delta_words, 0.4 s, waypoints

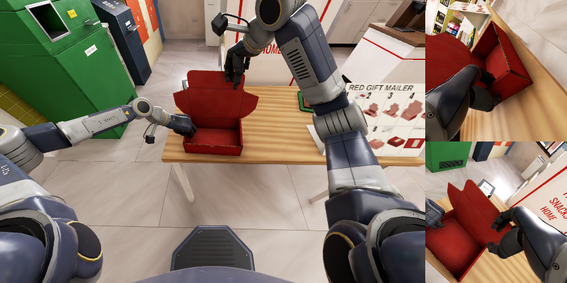R 66 249 446, -4 100 -1, -26 0 97, 30, tips 15 24 124, 24 69 125, 6 69 125, -10 40 67, -21 39 59. L -116 503 430, 9 96 27, -99 11 -3, 3, tips 13 -39 123, 23 -56 124, 7 -58 124, -10 -43 55, -22 -42 51. Base. Head 0 52. Camera 1345, 0 79 61, 100 0 0

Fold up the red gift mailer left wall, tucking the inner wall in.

R left 19 up 27 away 43 tipnear 1 cw 15 tipleft 4 open 1t500500500i500500500m500501500r500500499l500500500 L down 8 near 1 tipnear 1 close 3t506470485i497514493m498515491r500500500l500500500 B500500500 E499499
